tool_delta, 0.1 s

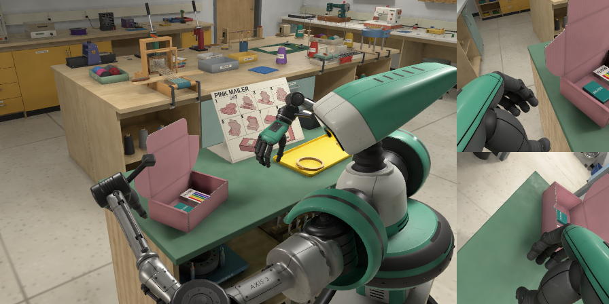R 155 608 1216, -2 100 3, -75 1 -67, 41, tips 15 20 124, 21 75 125, 4 77 125, -13 76 122, -27 78 109. L -232 567 859, 33 86 39, 65 9 -75, 46, tips 14 -17 125, 21 -77 125, 3 -78 126, -13 -78 121, -28 -80 109. Base. Camera 734, 0 43 90, 100 0 0

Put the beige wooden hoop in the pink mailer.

R510441500500501508495t500502500i500498500m500499500r500498500l500499500 L500500500500500500501t500500500i500500500m500500500r500500500l500500500 B500500500
